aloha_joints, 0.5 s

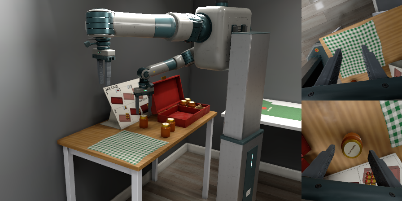R joints 61 10 -92 77 -117 78 -90, 581 18 111, 0 -1 -100, 32 95 -1, 78. L joints 109 82 -113 127 -91 85 -48, 428 452 396, 0 0 -100, 100 -3 0, 46. Torso joints 936. Base. Camera -736 1334 700, 66 -70 -26, -72 -69 1
[1.904, 1.429, -1.980, 2.209, -1.586, 1.478, -0.832, 0.36, 1.057, 0.171, -1.602, 1.343, -2.050, 1.354, -1.579, 0.61, 0.936, 0.000, 0.000, 0.000]

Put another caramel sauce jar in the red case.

[1.903, 1.430, -1.980, 2.209, -1.586, 1.478, -0.832, 0.36, 1.020, 0.156, -1.619, 1.277, -2.074, 1.297, -1.606, 0.61, 0.936, 0.000, 0.000, 0.000]
